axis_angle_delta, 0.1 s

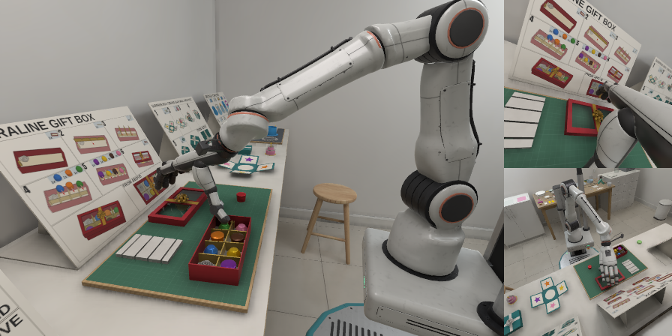R 637 192 38, 9 7 -99, 97 -23 8, 136, tips 21 -53 149, 30 184 147, 5 185 148, -18 186 143, -44 180 115. Base. Camera 280 673 358, 34 -88 -33, -93 -37 3

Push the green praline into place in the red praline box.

position: 0.4 0.0 0.0; rotation: -0.26 -0.95 -0.16 0.2; thumb: 0.0 0.0 0.0; index: 0.0 0.0 0.0; middle: 0.0 0.0 0.0; ring: 0.0 0.0 0.0; little: 0.0 0.0 0.0
base: 0.0 0.0 0.0
